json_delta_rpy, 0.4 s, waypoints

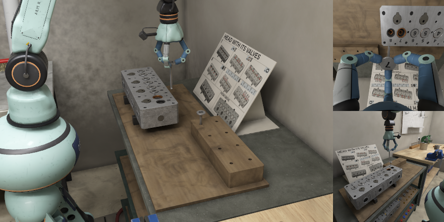R 447 0 260, 0 0 -100, 48 88 0, 28, tips 0 -23 131, 18 10 131, -19 11 131. Base. Camera 147 -1128 681, 21 86 -45, 97 -26 -4

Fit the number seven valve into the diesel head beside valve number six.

{"arm": {"position": {"x": -39.5, "y": 50.6, "z": -23.8}, "rotation": {"roll": 0.4, "pitch": 0.3, "yaw": 0.0}, "grip": 0.09, "thumb": {"thumb_x": 0.0, "thumb_y": 17.1, "thumb_z": -10.8}, "index": {"index_x": -20.0, "index_y": -12.7, "index_z": -14.5}, "middle": {"middle_x": 21.4, "middle_y": -13.3, "middle_z": -16.9}}, "base": {"forward": -0.2, "left": 0.0, "turn_left": 0.0}}
